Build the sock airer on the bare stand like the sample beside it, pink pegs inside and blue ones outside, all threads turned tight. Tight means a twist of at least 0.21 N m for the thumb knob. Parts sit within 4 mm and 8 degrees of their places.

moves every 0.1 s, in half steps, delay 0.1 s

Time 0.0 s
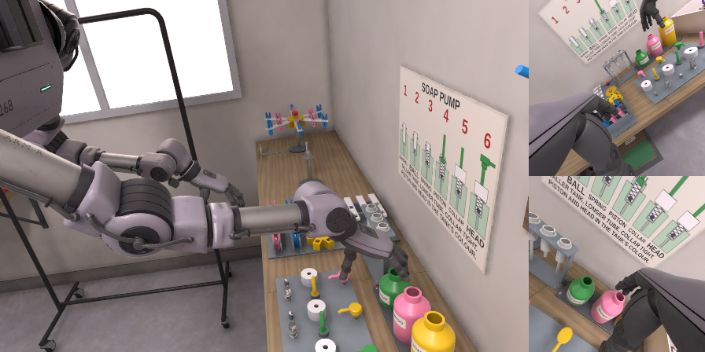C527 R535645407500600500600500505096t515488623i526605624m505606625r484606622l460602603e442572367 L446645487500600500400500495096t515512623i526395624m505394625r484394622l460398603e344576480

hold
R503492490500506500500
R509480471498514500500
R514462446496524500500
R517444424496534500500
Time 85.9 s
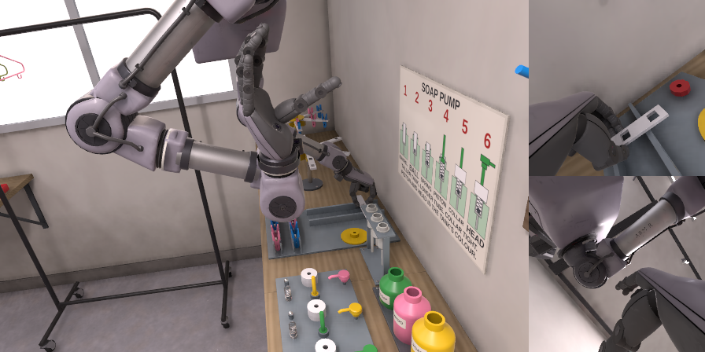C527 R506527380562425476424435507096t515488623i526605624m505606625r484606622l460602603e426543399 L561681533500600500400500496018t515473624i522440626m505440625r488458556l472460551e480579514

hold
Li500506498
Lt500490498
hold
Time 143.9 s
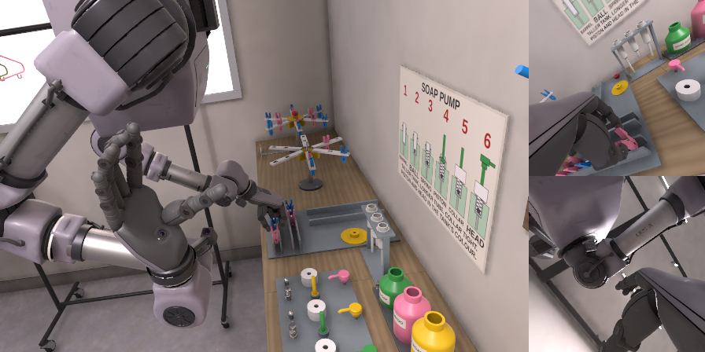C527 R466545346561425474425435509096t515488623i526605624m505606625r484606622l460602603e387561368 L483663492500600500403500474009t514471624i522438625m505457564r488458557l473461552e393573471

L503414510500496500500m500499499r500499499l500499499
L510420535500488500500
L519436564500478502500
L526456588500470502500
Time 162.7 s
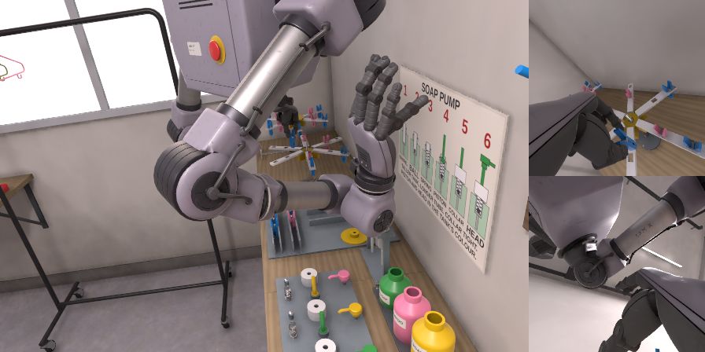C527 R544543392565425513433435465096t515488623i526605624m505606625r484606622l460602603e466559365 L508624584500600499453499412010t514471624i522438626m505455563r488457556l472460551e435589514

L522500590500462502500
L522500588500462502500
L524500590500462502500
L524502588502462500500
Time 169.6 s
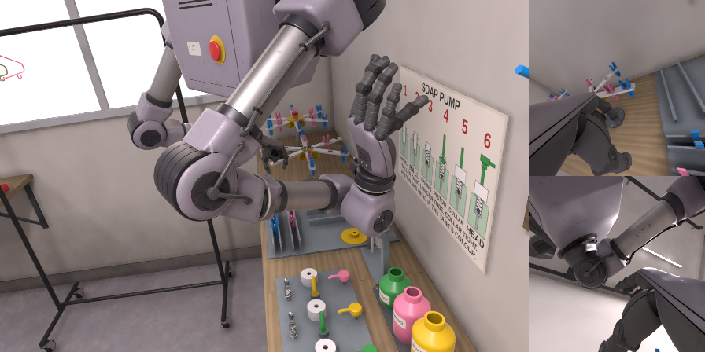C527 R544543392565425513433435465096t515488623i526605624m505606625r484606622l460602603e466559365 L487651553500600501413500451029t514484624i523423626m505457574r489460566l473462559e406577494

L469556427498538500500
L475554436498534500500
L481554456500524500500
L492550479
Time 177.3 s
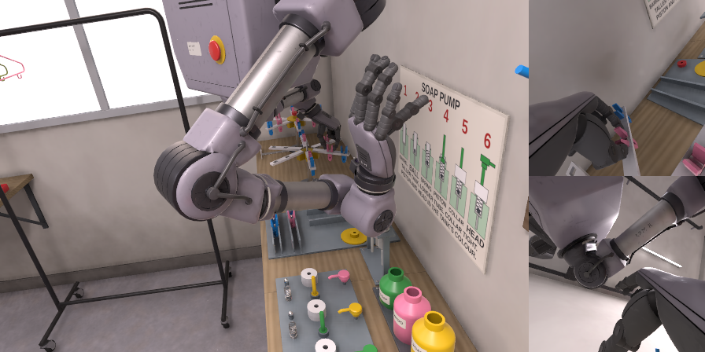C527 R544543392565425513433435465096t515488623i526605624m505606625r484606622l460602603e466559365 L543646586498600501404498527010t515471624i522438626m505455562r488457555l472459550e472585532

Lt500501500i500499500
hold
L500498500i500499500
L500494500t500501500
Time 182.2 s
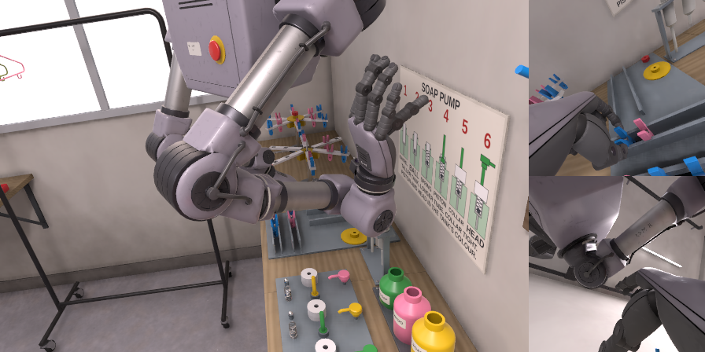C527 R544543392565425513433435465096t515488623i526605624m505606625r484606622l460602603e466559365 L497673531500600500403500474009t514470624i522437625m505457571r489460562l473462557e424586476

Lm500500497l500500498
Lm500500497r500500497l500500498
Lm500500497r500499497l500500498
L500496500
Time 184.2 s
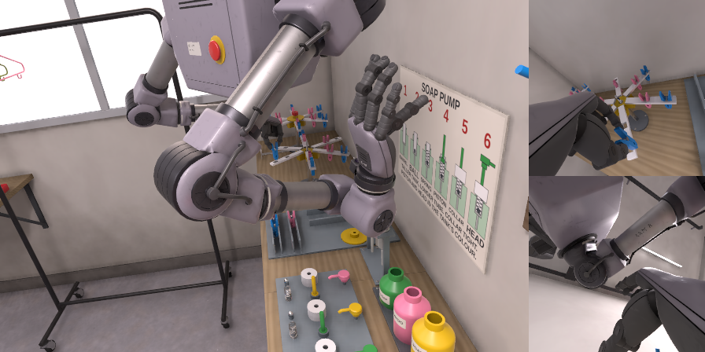C527 R544543392565425513433435465096t515488623i526605624m505606625r484606622l460602603e466559365 L489631577501600500430501428010t515470624i522437625m505455562r488457555l472460551e401567519

L497516512
L498510504
hold
L500502498
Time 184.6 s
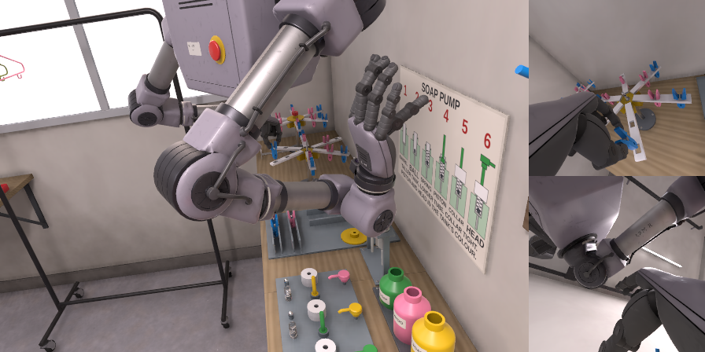C527 R544543392565425513433435465096t515488623i526605624m505606625r484606622l460602603e466559365 L489633578501600500431501427010t515470624i522437625m505455562r488457555l472460551e403569518

hold
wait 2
L500502500
L500508500500502500500
L500512498
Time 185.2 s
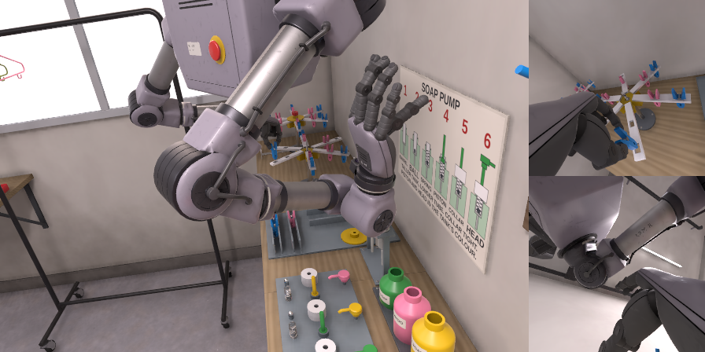C527 R544543392565425513433435465096t515488623i526605624m505606625r484606622l460602603e466559365 L489634578501600500431501427010t515470624i522437625m505455562r488457555l472460551e403569518

L500512498502502500500
L500510500
L500510500
L500512500
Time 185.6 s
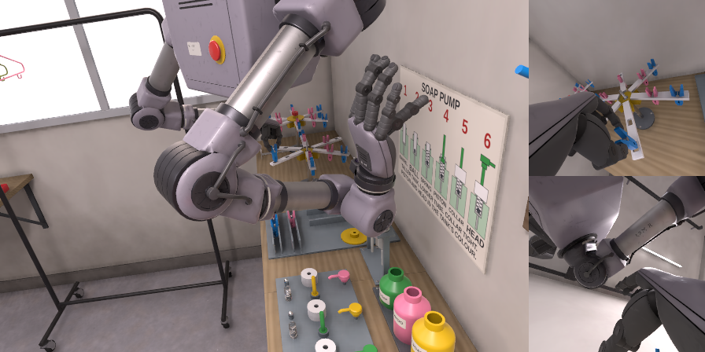C527 R544543392565425513433435465096t515488623i526605624m505606625r484606622l460602603e466559365 L488636578501600501430502428010t515470624i522437625m505455562r488457555l472460551e404571516

L500512500
L500512500
L500512500
L500512500
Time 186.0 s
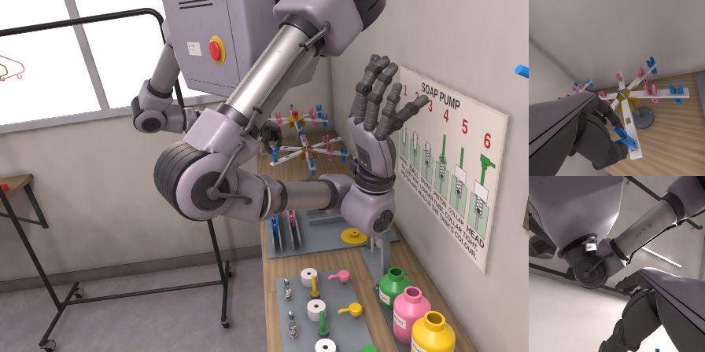C527 R544543392565425513433435465096t515488623i526605624m505606625r484606622l460602603e466559365 L488639578501600501430502428010t515470624i522437625m505455562r488457555l472460551e405573514

L500512500
L500512500
L500512500
L500512500
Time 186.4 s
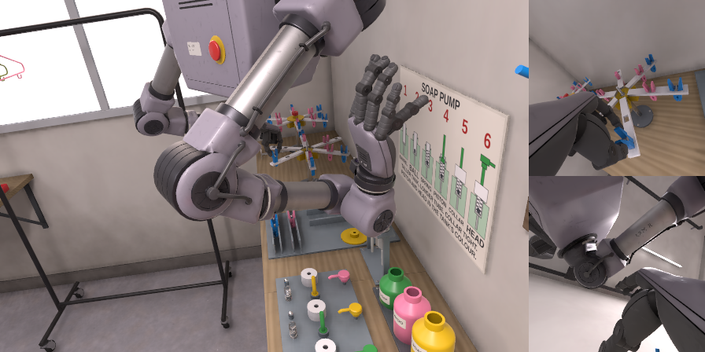C527 R544543392565425513433435465096t515488623i526605624m505606625r484606622l460602603e466559365 L489641578501600501430502428010t515470624i522437625m505455562r488457555l472460551e407575513

L500512500
L500512500
L500512500
L498512500
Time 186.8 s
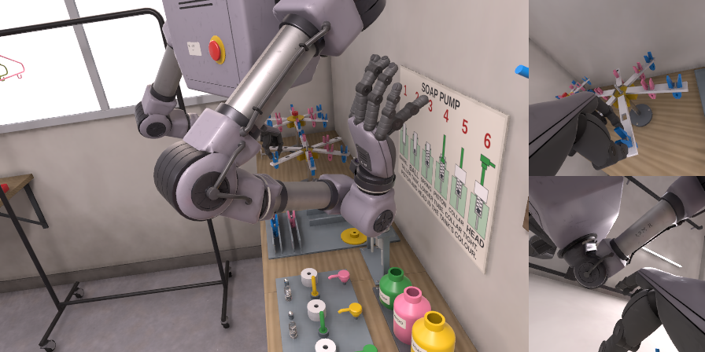C527 R544543392565425513433435465096t515488623i526605624m505606625r484606622l460602603e466559365 L489644578501600501430502428010t515470624i522437625m505455562r488457555l472460551e408576511

L500512500
L500510500
hold
hold
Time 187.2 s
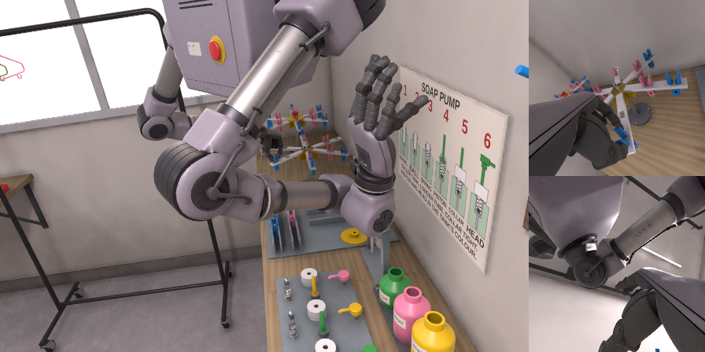C527 R544543392565425513433435465096t515488623i526605624m505606625r484606622l460602603e466559365 L489646578501600501430502428010t515470624i522437625m505455562r488457555l472460551e409577510

hold
Lt501494499i499506499
L500498500t500499500i500501500
Lt500501500i500499500
L498498500
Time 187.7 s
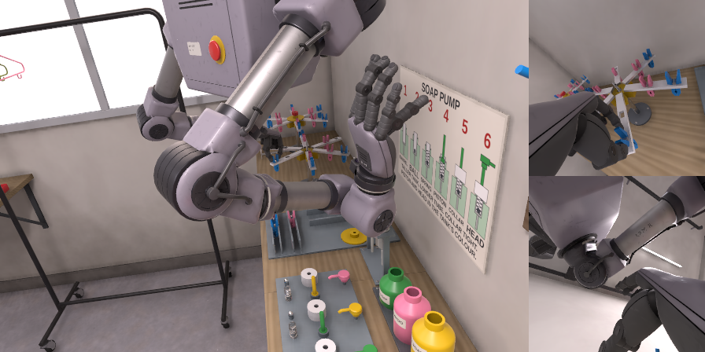C527 R544543392565425513433435465096t515488623i526605624m505606625r484606622l460602603e466559365 L489646578501600501430502428011t515471624i522436625m505455562r488457555l472460551e409577510

Lt500501500i500499500
L500494500t500501500i500499500
L502482500t500504500i500496500
L500468496500502500500t501508500i501492500m500501505r500502504l500502504
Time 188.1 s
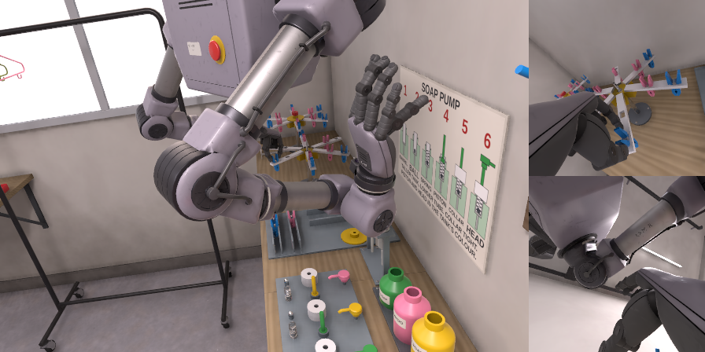C527 R544543392565425513433435465096t515488623i526605624m505606625r484606622l460602603e466559365 L488644578501600501430502428014t514473624i522434625m505455562r488457555l472460551e408576511

L496450480500508500500t501510500i501490500m500502507r500503506l501502505
L493444459498514502500t500508500m500501508r500503507l501502506
L492474432498522502500m500500506r500501506l500501505
L490512415498528500500m500500505r500500504
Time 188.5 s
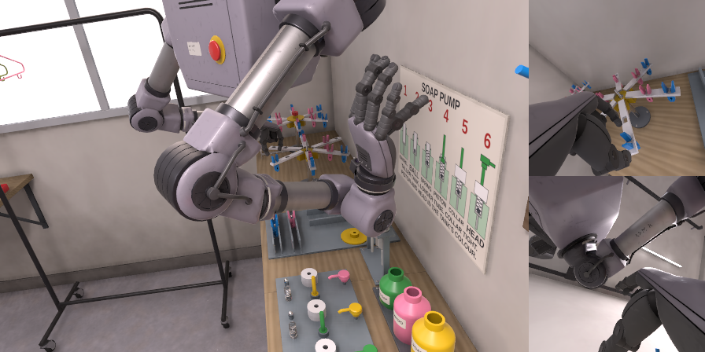C527 R544543392565425513433435465096t515488623i526605624m505606625r484606622l460602603e466559365 L488635572500600501425501433027t515483624i523424625m505457570r489460562l473462557e400568513

L487544409498528500500r500500503
L488556415500526500500
L490560417500526500500m500500501
L490560415498528500500
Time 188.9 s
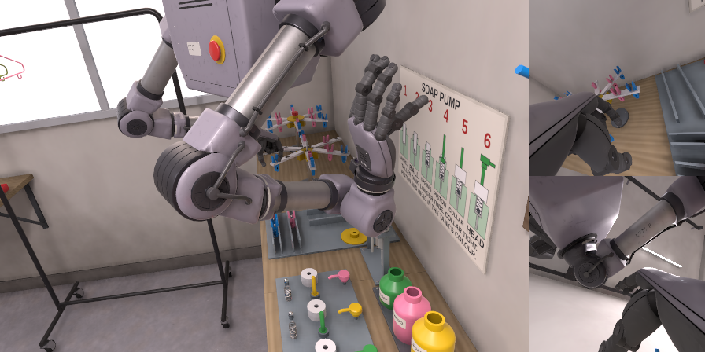C527 R544543392565425513433435465096t515488623i526605624m505606625r484606622l460602603e466559365 L485644554500600501414501449029t515484624i523424625m505457574r489460566l473463559e400572495

L488558417498528500500
L489558419498526500500
L490560427498522500500
L491560439500520500500
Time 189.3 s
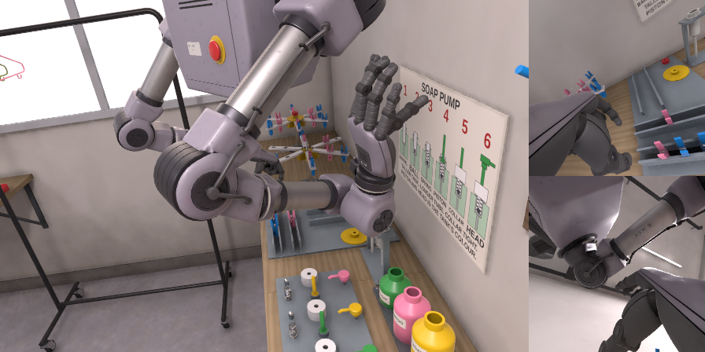C527 R544543392565425513433435465096t515488623i526605624m505606625r484606622l460602603e466559365 L483656536500600500406500467029t515484624i523424625m505457574r489460566l473463559e404575481

L496552464500512500500
L499540488
L500522502
L498510502
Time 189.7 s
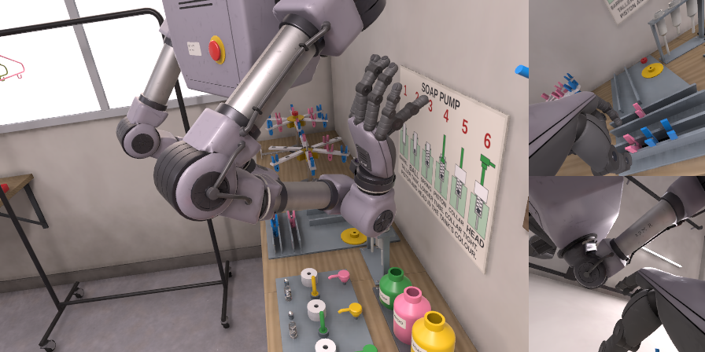C527 R544543392565425513433435465096t515488623i526605624m505606625r484606622l460602603e466559365 L482666530500600500404500473029t515484624i523424625m505457574r489460566l473463559e408577477

hold
hold
hold
L500518500t500497500i500503500
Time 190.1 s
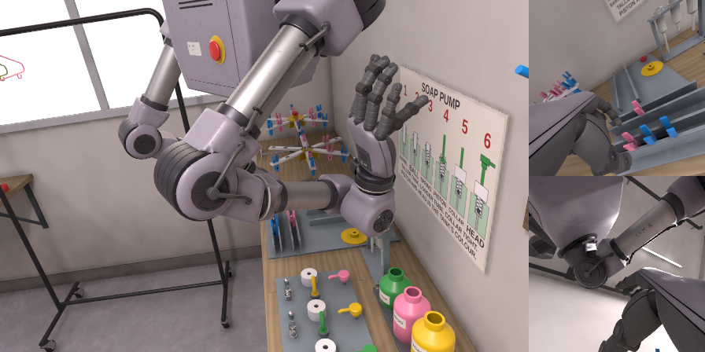C527 R544543392565425513433435465096t515488623i526605624m505606625r484606622l460602603e466559365 L482667530500600500404500473029t515484624i523424625m505457574r489460566l473463559e408577478

L500536500500502500500t500493500i499506500
L502536500t500490500i499509500
L500524500t500489500i499510500
L498512500t500490500i499510500
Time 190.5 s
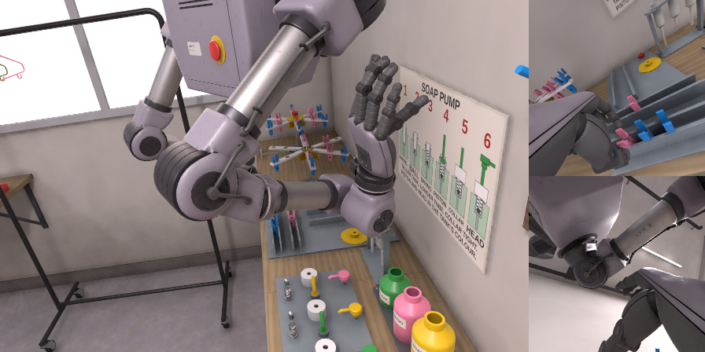C527 R544543392565425513433435465096t515488623i526605624m505606625r484606622l460602603e466559365 L482674530500600500403500474012t515473624i522434625m505457574r489460566l473463559e411579478

Lt501499500i500502500
Lt501495499i500506498m500500498r500499498l500500499
Lt501491497i499510496m500500497r500500497l500500497
Lt501489497i499511496m500500497
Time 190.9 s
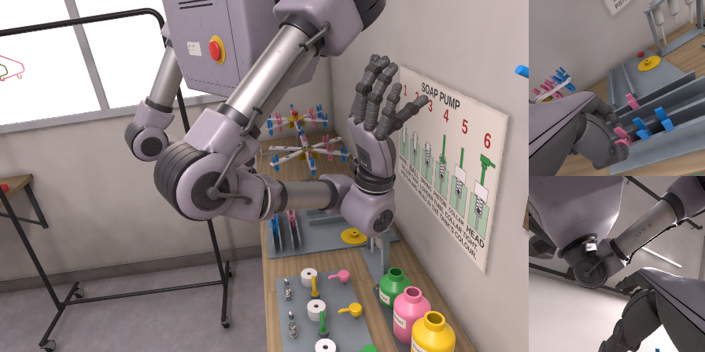C527 R544543392565425513433435465096t515488623i526605624m505606625r484606622l460602603e466559365 L482674530500600500403500474010t515471624i522437625m505457573r489460564l473463558e411580478

Lt501489497i499511497m500500497r500500497
Lm500500497r500500497l500500498
Lm500500497l500500498
Lm500500497r500500497l500500498
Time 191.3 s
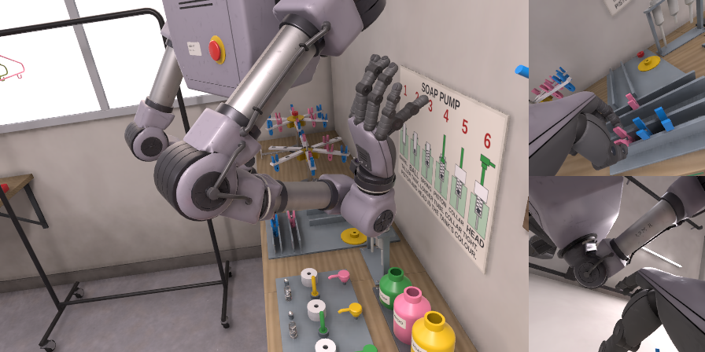C527 R544543392565425513433435465096t515488623i526605624m505606625r484606622l460602603e466559365 L482674530500600500403500474009t514470624i522437625m505457569r489460561l473463555e411580478

L500500500m500500497l500499498
L500496500
L500480500m500500497r500499498l500499498
L500462500
